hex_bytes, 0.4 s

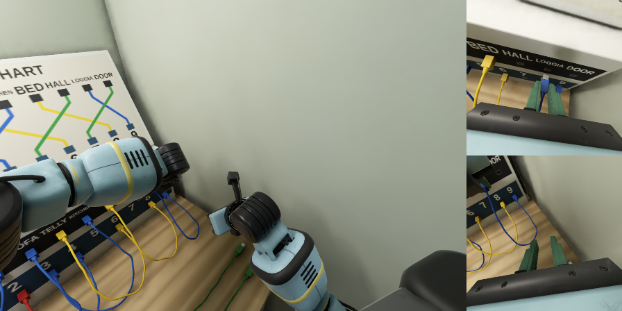R -37 446 368, -38 70 61, 85 0 53, 25. L -261 428 461, -54 75 38, 58 1 81, 15. Base. Head -22 34. Camera 603, 0 56 83, 100 0 0

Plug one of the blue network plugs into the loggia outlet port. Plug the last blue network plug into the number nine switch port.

800800800800800800C5E86680C8467F27EA7F6FFF800800800800800
